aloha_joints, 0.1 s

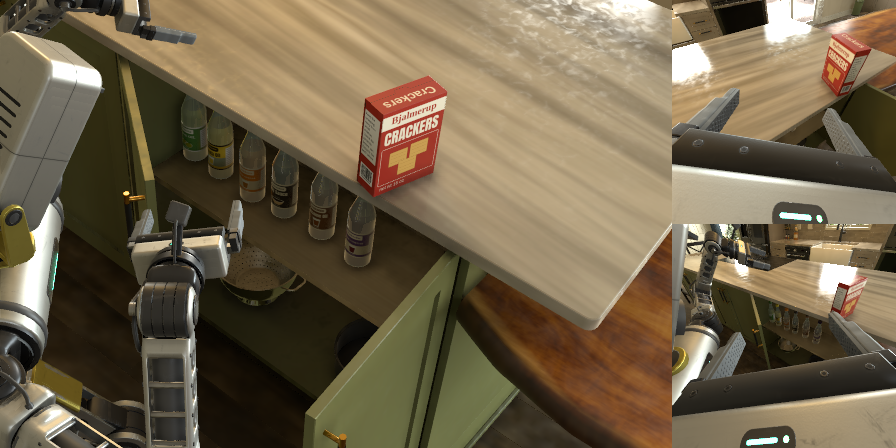R joints 79 39 -15 114 -63 77 -8, 325 -91 1213, 12 97 -21, 98 -8 19, 110. L joints 91 114 -32 123 -86 75 11, 308 465 1176, 92 19 -35, 11 -96 -25, 110. Torso joints 264. Camera 364 -1039 2117, 12 71 -69, 99 -10 6
[1.581, 1.985, -0.563, 2.146, -1.509, 1.308, 0.197, 1.00, 1.384, 0.687, -0.255, 1.986, -1.107, 1.342, -0.139, 1.00, 0.264]

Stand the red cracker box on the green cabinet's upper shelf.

[1.616, 2.023, -0.771, 2.273, -1.634, 1.074, 0.357, 1.00, 1.384, 0.687, -0.255, 1.986, -1.107, 1.342, -0.139, 1.00, 0.264]
